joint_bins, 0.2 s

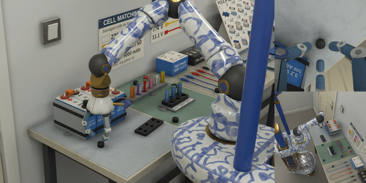R joints 19 54 61 112 -60 54 -24, 446 196 52, 1 0 -100, -14 99 0, 39, tips 0 -27 147, 24 13 146, -24 14 147. Torso joints 580. Base. Camera -502 1179 853, 57 -70 -43, -77 -63 2

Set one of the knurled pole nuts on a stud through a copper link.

124 132 121 128 122 123 131 66 128 129 127 126 127 128 130 126 127 128 128 128 128
